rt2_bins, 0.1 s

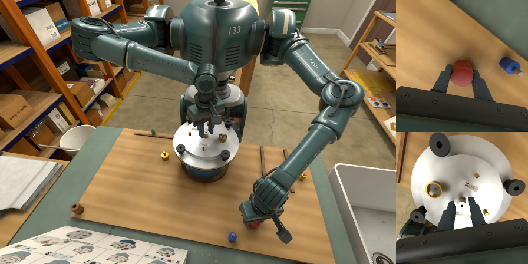R 341 4 201, 0 2 -100, 63 -78 -1, 28. L 553 194 35, 0 1 -100, 33 -94 -1, 40. Base. Camera 774 51 676, -67 -12 -74, -16 99 -1

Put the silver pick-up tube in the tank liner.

0 128 127 131 128 128 128 172 128 128 128 128 128 128 173 128 128 128
